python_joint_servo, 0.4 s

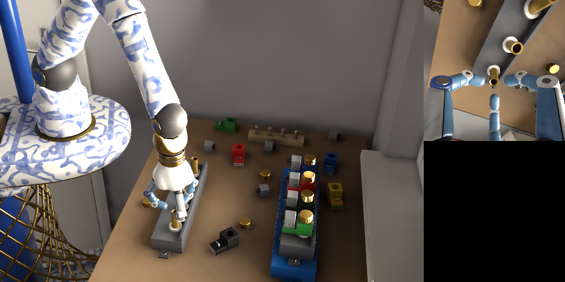R joints 42 30 -8 116 8 33 -38, 330 -308 917, 1 0 -100, 95 -32 1, 37, tips 0 -27 132, 23 13 133, -23 13 133. Torso joints 586. Base. Camera 299 -1220 1758, 10 81 -58, 99 -13 0
arm.servo_j([0.731, 0.531, -0.148, 2.033, 0.148, 0.583, -0.656])
arm.gripper.move(0.037)
arm.move_thumb(0.000, -0.027, 0.132)
arm.move_index(0.023, 0.013, 0.133)
arm.move_middle(-0.023, 0.013, 0.133)
torso.move(0.586)
base.move(0.000, 0.000, 0.000)

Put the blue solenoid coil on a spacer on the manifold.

arm.servo_j([0.720, 0.479, -0.160, 2.023, 0.133, 0.649, -0.643])
arm.move_index(0.024, 0.013, 0.133)
arm.move_middle(-0.023, 0.014, 0.133)
